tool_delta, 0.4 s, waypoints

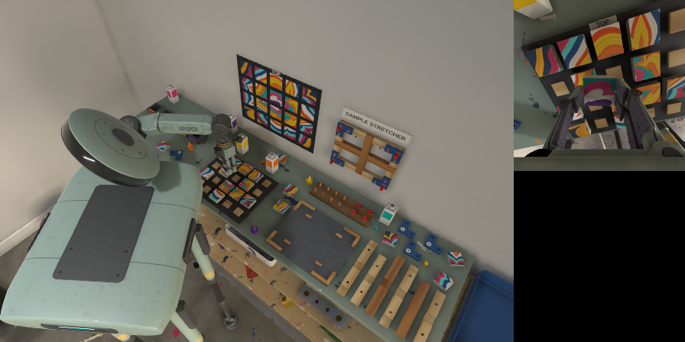R -174 1079 926, 0 100 0, 56 0 -83, 49. Base. Camera 1162, -3 77 64, 100 4 0

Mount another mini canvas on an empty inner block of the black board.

R514532510499500470492 B500500500
